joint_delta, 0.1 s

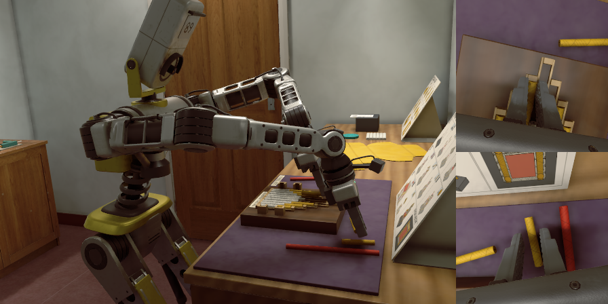R joints 99 12 -113 57 -82 60 33, 639 -85 48, 34 7 -94, 21 -98 0, 21. L joints 107 24 -112 95 -95 68 75, 521 84 74, 34 2 -94, 5 -100 0, 11. Torso joints 364. Base. Camera 775 -1024 457, -42 88 -23, 90 42 -6

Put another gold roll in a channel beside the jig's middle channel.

R499499500497500500498500 L501505490526461486535498 B500500500
